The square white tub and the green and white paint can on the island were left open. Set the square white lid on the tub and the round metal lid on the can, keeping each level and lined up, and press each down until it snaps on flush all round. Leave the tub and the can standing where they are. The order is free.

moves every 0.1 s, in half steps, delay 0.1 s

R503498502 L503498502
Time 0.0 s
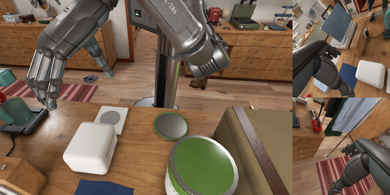C540 R344535524500600500421500438114t518487647i525624648m505625649r485625645l467623622e372532608 L467544320500600500579500562114t518513647i525376648m505376649r485375645l467377622e549546355

Lt500502500i500497499m500499500
Lt500510496i500488495m500493497r500497499l500499499
Lt499519490i500478486m500484490r500488493l499493496
L502498501t500524484i500476481m500473482r500478485l498484488
Lt501519485m500477482r500477482l498479483
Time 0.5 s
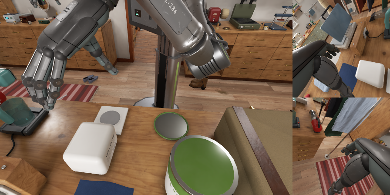C540 R344535524500600500421500438114t518487647i525624648m505625649r485625645l467623622e372532608 L467544320500600500579500562114t517528640i525359640m505363642r485366640l466374621e549546355

Lt501512489m500488488r500487488l498482482
Lt497505494i500496495r500494493
Lt499502497m500499498r500496495
Lt500500499i500501501m500501501r500499499
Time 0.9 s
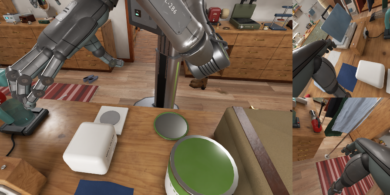C540 R344535524500600500421500438114t518487647i525624648m505625649r485625645l467623622e372532608 L467544320500600500579500562114t517543626i525346626m505346627r485348624l465356605e549546355

L501508513500504500500t501496502i500505504m500505504r500503503l500499498
L498522528500512500500t501498502i500501501m500501501
L495542550500520500500t500491506i500505502m500503501
L493560568499530502500t500497502i500502502m500502502l499497497
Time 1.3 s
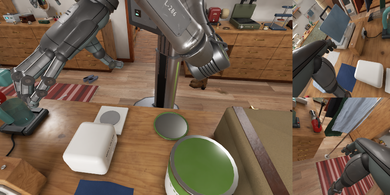C540 R344535524500600500421500438114t518487647i525624648m505625649r485625645l467623622e372532608 L467547323500600500582500558114t518539629i525350628m505348629r485350626l465357606e550548355

L489574584499536502500t500496502i500503502m500502501
L488584593501540503500t500491505i500505503m500504502
L488588598502542501500t500500501i500499499m500499500
L488588598502542501500t500504498i500497500m500499501
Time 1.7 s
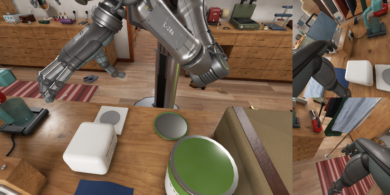C540 R345535524500600500421500438114t518487647i525624648m505625649r485625645l467623622e372532608 L465558335500600499591501542114t518532633i525354631m505352631r485350626l464354603e553556358

L488588598502542501500i500497499
L488588598502542501500
L488588598502542501500
L489590596502540501500
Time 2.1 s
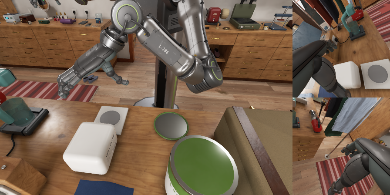C540 R344535524500600500421500438114t518487647i525624648m505625649r485625645l467623622e372533608 L462575353499600500599501516114t518538630i525351630m505350631r485350626l464354603e554572366

L489594589502538501500
L490602580502534501500
L492610567502530501500
L495616554500524500500
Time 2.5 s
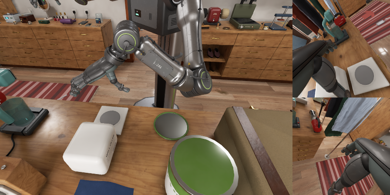C540 R344535524500600500421500438114t518487647i525624648m505625649r485625645l467623622e372533608 L460589365499600500600501498114t518538630i525351630m505350631r485350626l464354603e553583373

L496618538499516502500
L499614526499510502500
L501600513
L503582507
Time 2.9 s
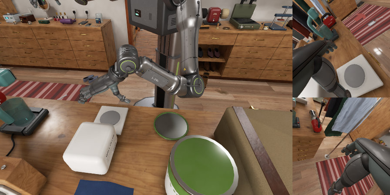C540 R344535524500600500421500438114t518487647i525624648m505625649r485625645l467623622e372533608 L459608371498600500599502489114t518538630i525351630m505350631r485350626l464354603e553597386

L503554502
L502528501500500500500
L503510499
hold
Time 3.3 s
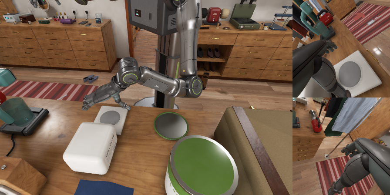C540 R344535524500600500421500438114t518487647i525624648m505625649r485625645l467623622e372533608 L459617372498600500599502488114t518538630i525351630m505350631r485350626l464354603e554603393

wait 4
L504496501
hold
hold
hold
